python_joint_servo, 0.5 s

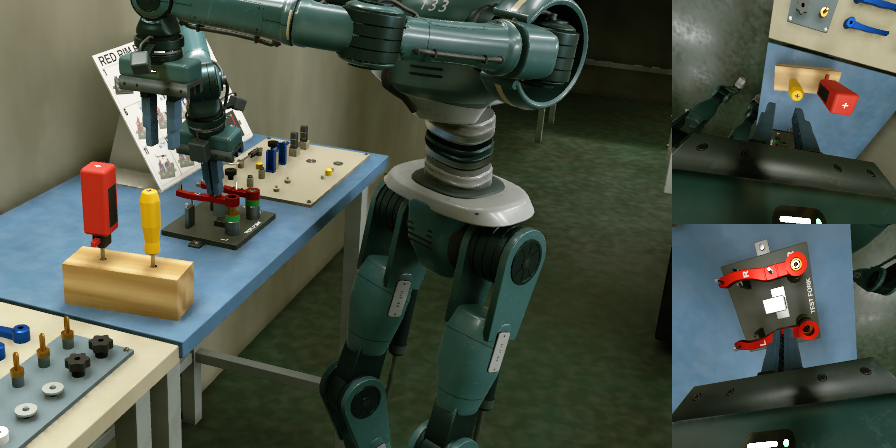R joints 93 55 -116 120 -93 79 34, 334 -250 90, -19 -11 -98, -50 87 0, 3. L joints 99 -6 -90 46 -83 96 -98, 549 -48 275, -1 0 -100, 50 -87 -1, 25. Torso joints 487. Base. Camera 1229 1180 734, -59 -71 -39, -78 62 4
right.servo_j([1.619, 0.965, -2.020, 2.087, -1.627, 1.381, 0.595])
right.gripper.move(0.003)
left.servo_j([1.727, -0.108, -1.571, 0.800, -1.445, 1.673, -1.702])
left.gripper.move(0.025)
torso.move(0.487)
base.move(0.000, 0.000, 0.000)

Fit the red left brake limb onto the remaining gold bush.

right.servo_j([1.599, 0.956, -2.030, 2.073, -1.646, 1.361, 0.597])
right.gripper.move(0.000)
left.servo_j([1.728, -0.108, -1.570, 0.801, -1.444, 1.674, -1.702])
